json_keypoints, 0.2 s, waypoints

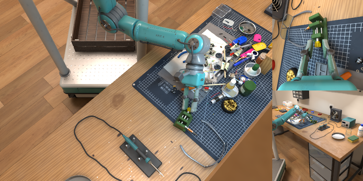R 783 437 31, 78 -8 -62, -47 -72 -50, 24. Camera 1132 247 858, -45 -1 -89, -1 100 -1
{"arm": {"points": [688.9, 446.6, 105.7, 793.1, 452.9, 42.4, 772.0, 420.8, 20.1]}}

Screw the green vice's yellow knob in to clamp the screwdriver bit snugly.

{"arm": {"points": [693.0, 451.3, 109.8, 795.9, 456.6, 43.1, 770.5, 418.3, 20.6]}}
